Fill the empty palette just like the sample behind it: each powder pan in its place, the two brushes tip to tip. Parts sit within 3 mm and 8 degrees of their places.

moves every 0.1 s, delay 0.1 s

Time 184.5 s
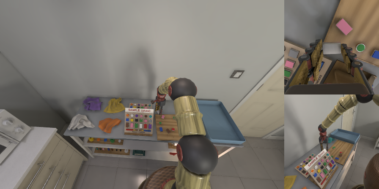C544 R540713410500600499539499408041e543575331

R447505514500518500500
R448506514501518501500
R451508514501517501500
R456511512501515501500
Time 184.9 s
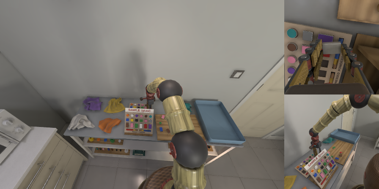C544 R518716417501600500513499401041e531581335

R465512509501512501500
R476512506501509501500
R489507503
hold
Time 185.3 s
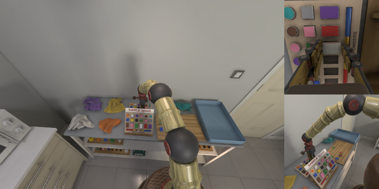C544 R502722421501600500494500400041e523589339

hold
hold
hold
hold
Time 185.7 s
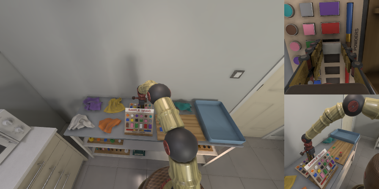C544 R502722421500600500494500400041e523589339

hold
R502498500
hold
hold
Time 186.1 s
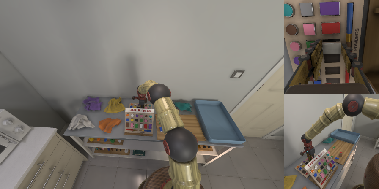C544 R502722421500600500494500400041e523589339

hold
R501504499500501500500
R501510499
R502512499
R501509499
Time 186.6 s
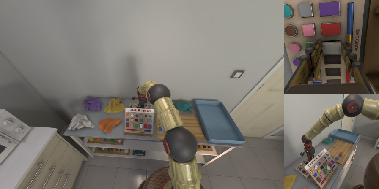C544 R502724422500600500493500400041e523591340

hold
hold
hold
R502499499
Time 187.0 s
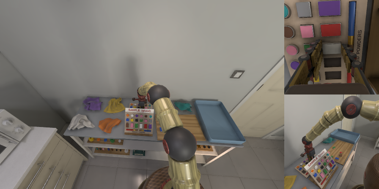C544 R502727421500600500493500400041e523593340

hold
hold
R501499499500500500510
R501499499500500500504
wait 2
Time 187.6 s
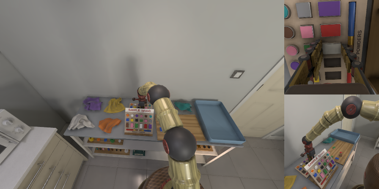C544 R502727422500600500493500400041e523593341

hold
hold
hold
R501488499
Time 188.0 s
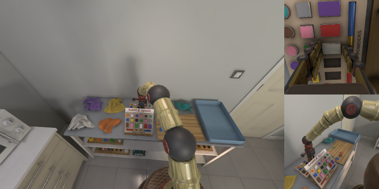C544 R502727421500600500493500400045e523593341

R503478499500499500500
R513477498500494500500
R527485495500488500500
R541490495500482501500
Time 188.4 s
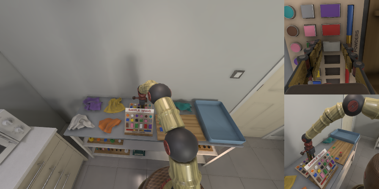C544 R504721421500600500497500400045e524588339

R550491494500478500500
R553493492500476500500
R553494490500475500500
R553495489499475500500
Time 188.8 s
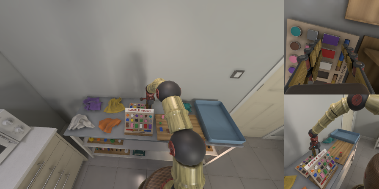C544 R525718418499600501531501405045e537582336

R552496489499475499500
R552497488500475499500
R551497487500475499500
R551498485500476499500
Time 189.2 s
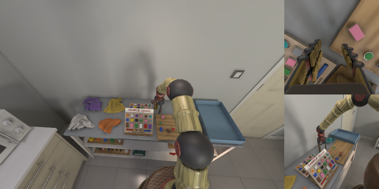C544 R544717414499600500559501420045e545579334

R551499485500476499500
R550501483500475499500
R549500484500475499500
R546501483500477499500
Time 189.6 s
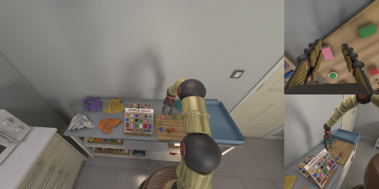C544 R568718408500600500586501450045e558577330

R542503484500479499500
R532504486500484499500
R522504490500489499500
R511502494500494499500
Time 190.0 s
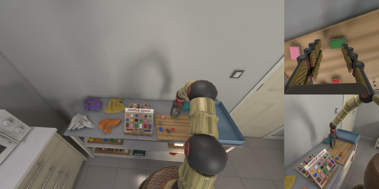C544 R584720402500600501597501475045e565577328

Re501508502
hold
R499498499
R500498500500500500500
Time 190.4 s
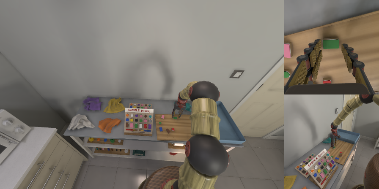C544 R586720401500600500598500478045e566578328

hold
R499501499500501500505
R499505500
R499509500500501500500
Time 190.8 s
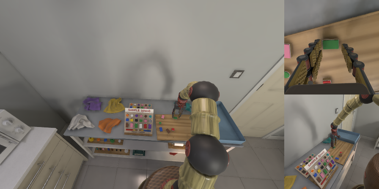C544 R586721401500600500597500477045e566579329

R499510499
R499510498
R499509498
R499506499
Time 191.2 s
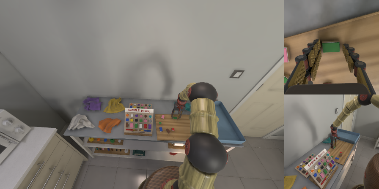C544 R586726402500600500597500477050e567582331

R500502499
R500499499
hold
hold
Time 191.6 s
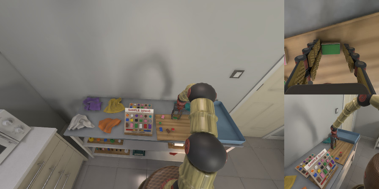C544 R586728402500600500597500477050e567582331

hold
R499498499
R498498498
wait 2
R499498499
hold
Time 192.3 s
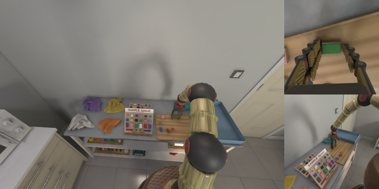C544 R585728401500600500597500477050e566582331

R499498499500500500486
hold
hold
hold
hold
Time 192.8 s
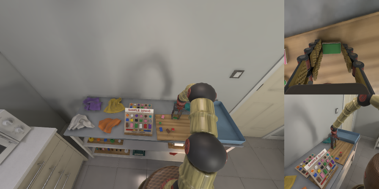C544 R585728401500600500597500477042e566582331

hold
R500496499
R500488498500500500494
R498479499500502500500
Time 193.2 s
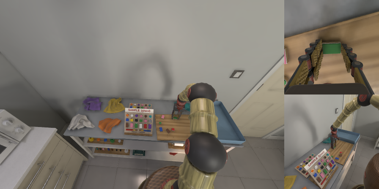C544 R585726401500600500597500477041e566581330

R487479503500509500500
R474485507500518500500
R461491512500526499500
R454492515500532500500
